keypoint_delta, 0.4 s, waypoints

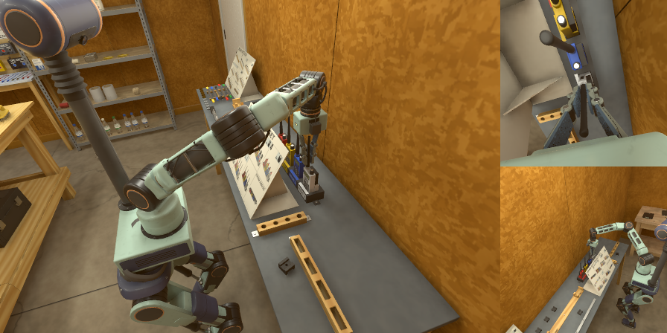R 160 573 768, 1 100 0, 97 -1 25, 13. Base. Camera 1590, -5 61 79, 100 9 0

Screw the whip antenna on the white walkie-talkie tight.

R494499502513500519480500476 B500500500
